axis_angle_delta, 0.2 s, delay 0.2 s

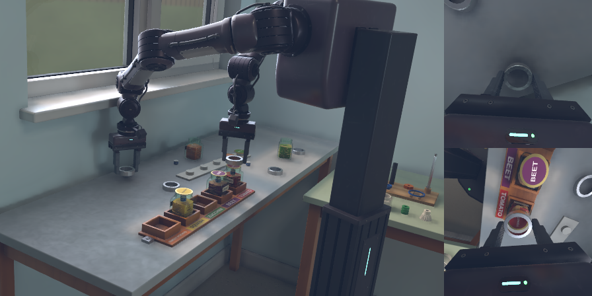R 310 54 935, 0 -1 -100, 78 62 0, 55. L 570 284 854, 0 0 -100, 17 98 0, 55. Base. Camera -722 1136 1421, 68 -67 -29, -68 -73 9

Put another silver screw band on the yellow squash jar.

right position: 0.0 0.0 -0.3; gripper: 4.5
left position: 0.0 0.0 0.1; rotation: 0.17 0.99 -0.02 0.2; gripper: 4.5
base: 0.0 0.0 0.0
